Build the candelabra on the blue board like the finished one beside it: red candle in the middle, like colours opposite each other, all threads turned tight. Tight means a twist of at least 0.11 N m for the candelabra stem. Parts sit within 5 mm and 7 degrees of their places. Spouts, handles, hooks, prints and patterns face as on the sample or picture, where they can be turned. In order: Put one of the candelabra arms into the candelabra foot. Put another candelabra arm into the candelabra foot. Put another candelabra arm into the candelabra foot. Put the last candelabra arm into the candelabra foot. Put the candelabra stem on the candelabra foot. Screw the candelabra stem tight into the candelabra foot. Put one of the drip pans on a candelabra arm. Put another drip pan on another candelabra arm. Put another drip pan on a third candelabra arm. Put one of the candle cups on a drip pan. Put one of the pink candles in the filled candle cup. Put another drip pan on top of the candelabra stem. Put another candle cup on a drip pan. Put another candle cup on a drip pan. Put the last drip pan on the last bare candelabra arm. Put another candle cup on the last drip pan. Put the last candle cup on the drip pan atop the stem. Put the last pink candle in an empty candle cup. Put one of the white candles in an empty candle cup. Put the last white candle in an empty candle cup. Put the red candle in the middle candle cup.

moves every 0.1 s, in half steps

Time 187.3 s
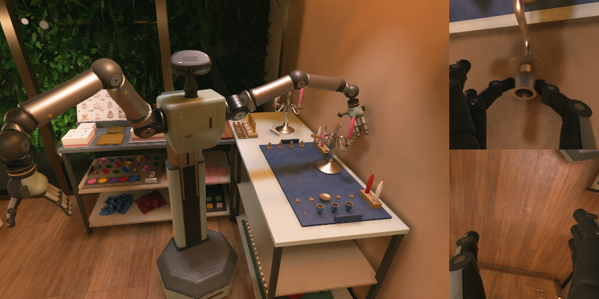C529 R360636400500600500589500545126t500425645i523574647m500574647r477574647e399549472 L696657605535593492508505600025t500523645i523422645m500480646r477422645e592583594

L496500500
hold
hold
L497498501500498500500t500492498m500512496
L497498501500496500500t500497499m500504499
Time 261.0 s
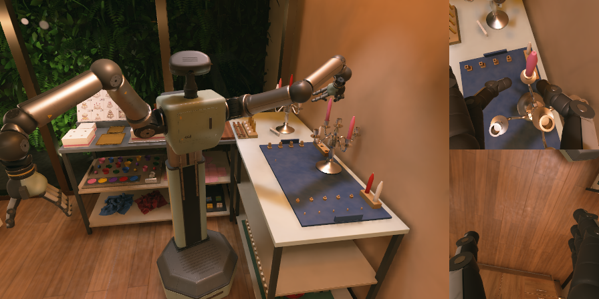C529 R360636400500600500589500545126t500425645i523574647m500574647r477574647e399549472 L654618621510579561598502481034t500526644i523402633m500475647r477399631e582579543

L515476533466492506500i500498498
L517482534470494506500
L516488536470496506500e489454660
L517490534471496504500i500497498e485476655
L514494531475494504500e489500622
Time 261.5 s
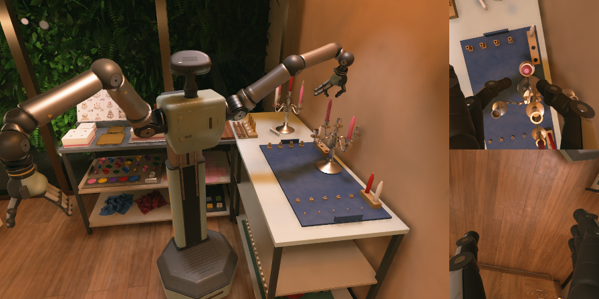C529 R360636400500600500589500545126t500425645i523574647m500574647r477574647e399549472 L659613629502593536599503487034t500527644i523403634m500475647r477399631e580562586

L511502528480496503500i500496497e496516584
L508504518487498501500i500496496e503518550
Le504510518
Li500497497
hold
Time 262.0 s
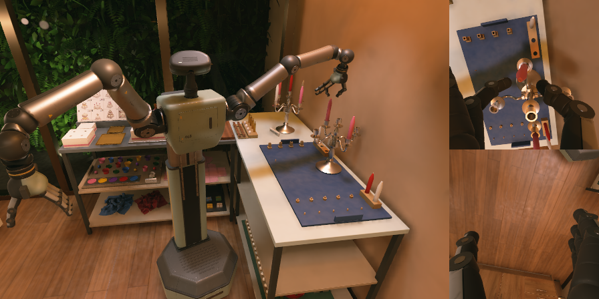C529 R361636400500600500589500545126t500425645i523574647m500574647r477574647e399549472 L661613633500597526599503489034t500527644i523401633m500475647r477399631e580565599

L495498502
L494508504
L492524505
L490536503
L490540503i500496496
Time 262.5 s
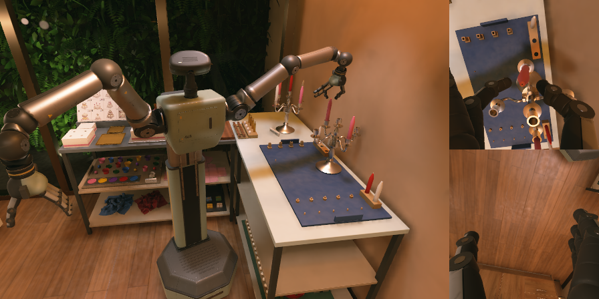C529 R360636400500600500589500545126t500425645i523574647m500574647r477574647e399549472 L660618634500597526599503489034t500527644i523400632m500475647r477399631e581565596

L491538501501500498500
L493534502
L495530502
L497528503
L497526503
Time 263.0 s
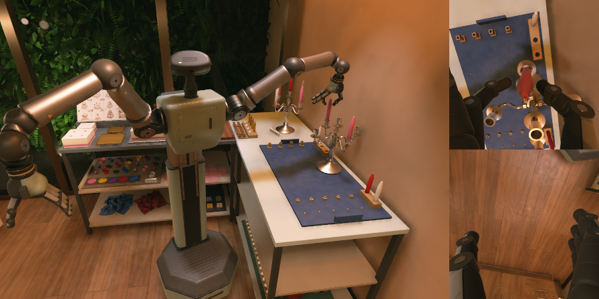C529 R360636400500600500589500545126t500425645i523574647m500574647r477574647e399549472 L659628634501596526599503488034t500527644i523400632m500475647r477399631e583567589

L497520503
L497514501
hold
hold
Lt500499500i500497497m500502500r500498498
Lt500496500m500505500
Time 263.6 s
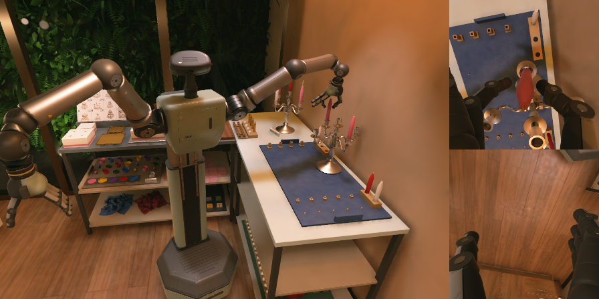C529 R360636400500600500589500545126t500425645i523574647m500574647r477574647e399549472 L659632634501596526599503488034t500526644i523401632m500475647r477399631e584568587

Lt500492500m500508500
Lt500490500m500510500
Lt500499500m500503499
Lt500492498i500498498m500514495r500500499
Lt500484494i500501501m500525488r500502502
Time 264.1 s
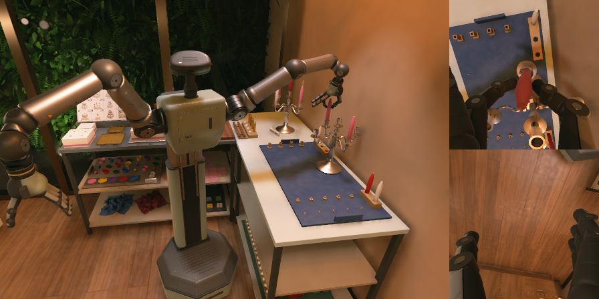C529 R360636400500600500589500545126t500425645i523574647m500574647r477574647e399549472 L659632634501596526599503488018t500520644i523401633m500484646r477400632e584568587

Lt500478490i500504503m500531483r500505504
Li500505504m500529484r500506504
Lt500478490i500506504m500530484r500506504
Li500506504r500507504
Li500505503r500507504
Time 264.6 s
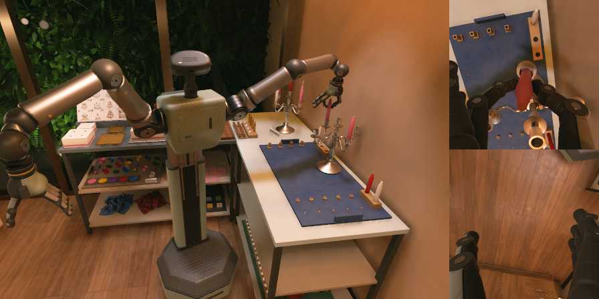C529 R360636400500600500589500545126t500425645i523574647m500574647r477574647e399549472 L659632634501596526599503488014t500518644i523410639m500486645r477411639e584568587

Li500506504r500507504
Li500506504r500507504
Li500505503r500507504
hold
hold
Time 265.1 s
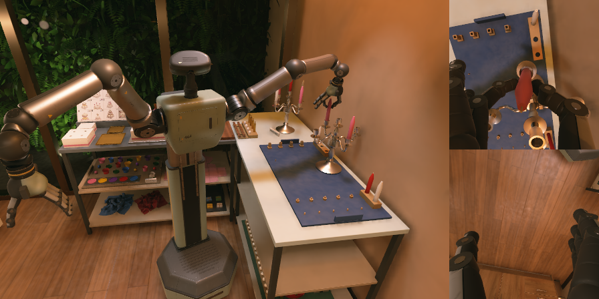C529 R360636400500600500589500545126t500425645i523574647m500574647r477574647e399549472 L659632634501596526599503488014t500518644i523417643m500486645r477420644e584568587

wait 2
L496496500i500501500r500502500
hold
Li500502501r500501500
Li500503501
hold
L497498501
L503498499500500504500i500502501
L505500498504500508500
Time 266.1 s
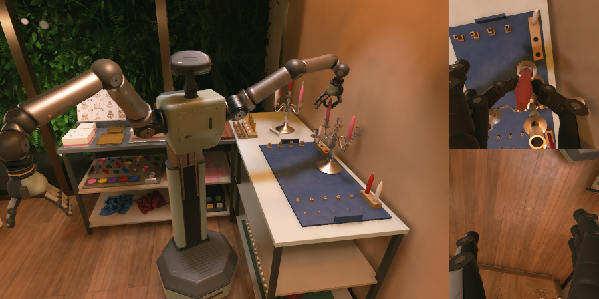C529 R360636400500600500589500545126t500425645i523574647m500574647r477574647e399549472 L660632633499596527599504488014t500518644i523421645m500486645r477422645e585569589

L504508500
L500518500
L496524500
L497528503
L499524504
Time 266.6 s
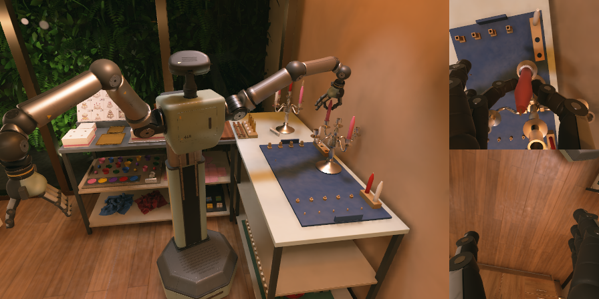C529 R360637400500600500589500545126t500425645i523574647m500574647r477574647e399549472 L660635633498596529599506488014t500517644i523422645m500485645r477422645e586571588

hold
hold
L499512504
L499512504
L499518504
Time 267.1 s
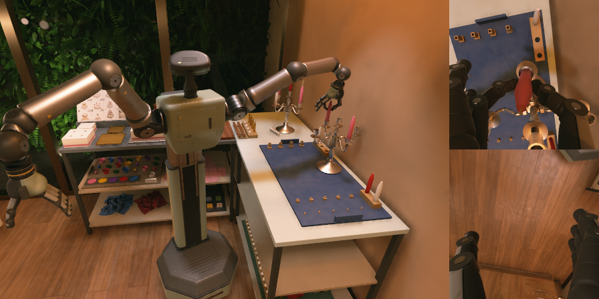C529 R360637400500600500589500545126t500425645i523574647m500574647r477574647e399549472 L660636633498596528599506488014t500517644i523422645m500485645r477422645e586571588

L499524502
hold
hold
L500520504
hold
L500518504t500485494m500525489
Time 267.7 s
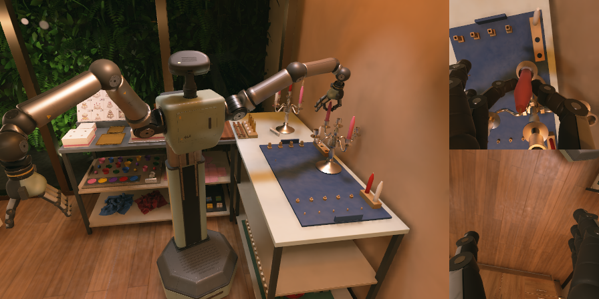C529 R360637400500600500589500545126t500425645i523574647m500574647r477574647e399549472 L660636633498596529599506488014t500517643i523422645m500485645r477422645e587572587

L500512504t500495498m500509497
L500506504t500501500m500501500
L500504504m500499500e504508512
Lt500501500e505508510
hold
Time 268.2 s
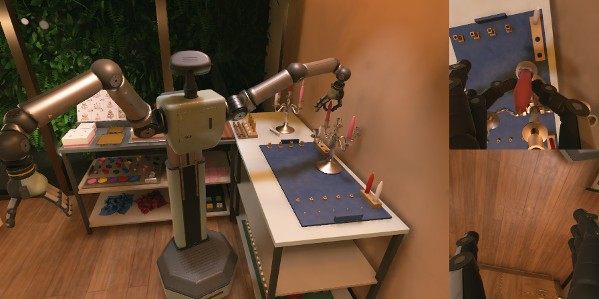C529 R360636400500600500589500545126t500425645i523574647m500574647r477574647e399549472 L661637633497596528599506488019t500519644i523422645m500483646r477422645e587573589

L496496500t500503500m500499500
L496480500t500508500i500492496m500493500r500492496
L497460501t500510501i500486492m500491500r500486493
L497444501t500506501i500486492m500494501r500486492
L497438501499500502500t500502501i500487491r500487491
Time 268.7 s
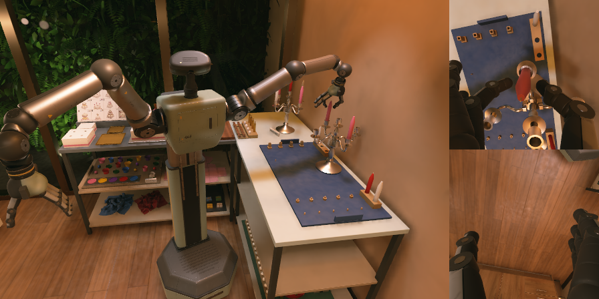C529 R360636400500600500589500545126t500425645i523574647m500574647r477574647e399549472 L661629633497596528599506489034t500527644i523411639m500475646r477410639e585570592

L497436501i500489492r500488491
L499442504i500491493
L500464517500502500500i500494495r500494495
L504488536500506500500i500496497
L509512555501518498500
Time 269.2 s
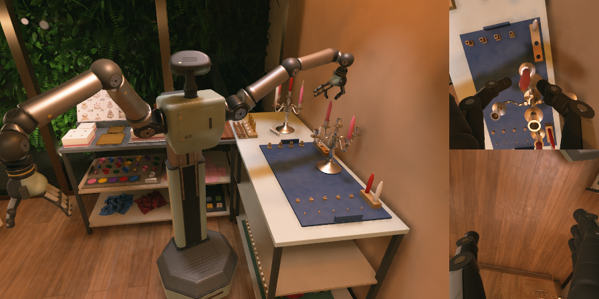C529 R360636400500600500589500545126t500425645i523574647m500574647r477574647e399549472 L661618637497596528599507487035t500527645i523398630m500475647r477398630e583570601

L511526568503528497500e507522522
L511538573503534497500e507516511
L510542572503536497500e507516511
L507546567503536497500e507518509
L509550563503536497500e508524512
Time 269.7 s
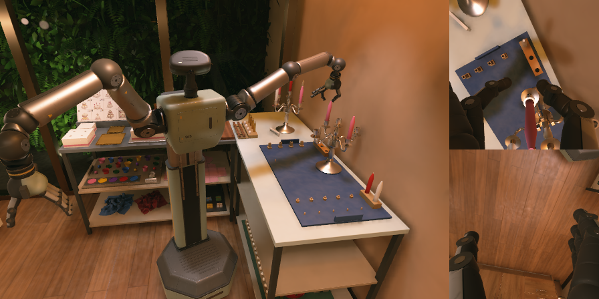C529 R360636400500600500589500545126t500425645i523574647m500574647r477574647e399549472 L665628656508595529590506457034t500527645i523397629m500475647r477398629e584575607

L509554561504536495500
L508562559502536494500
L506566553501536496500
L503568548501538496500
L504570542502538494500
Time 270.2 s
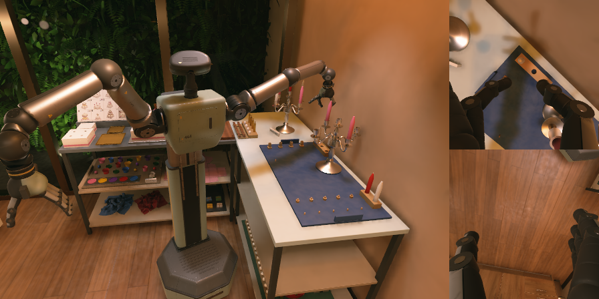C529 R360636400500600500589500545126t500425645i523574647m500574647r477574647e399549472 L668646671521594526570504428034t500527645i523397629m500475647r477398629e586585613

L504572536502536494500
L501576530501536496500
L501578526500536496500
L501578520500534496500
L499576515500530496500
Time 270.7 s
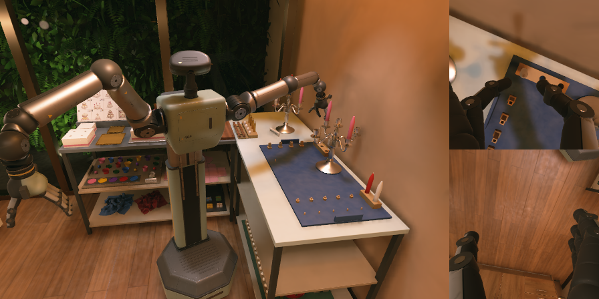C529 R360636400500600500589500545126t500425645i523574647m500574647r477574647e399549472 L669668678532593517541503409034t500527645i523397629m500475647r477398629e588597619

L499562508501520496500
L499544504501510498500
L497520501
hold
hold
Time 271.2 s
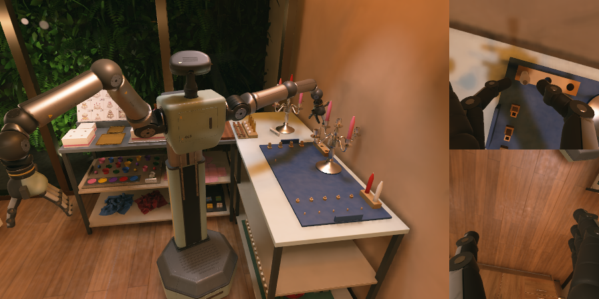C529 R360636400500600500589500545126t500425645i523574647m500574647r477574647e399550472 L670678679535593514532503405034t500527645i523397629m500475647r477398629e588603620

hold
L499516502e504520501
L499532502e502532505
L497544501e502536505
L497542501e500534504
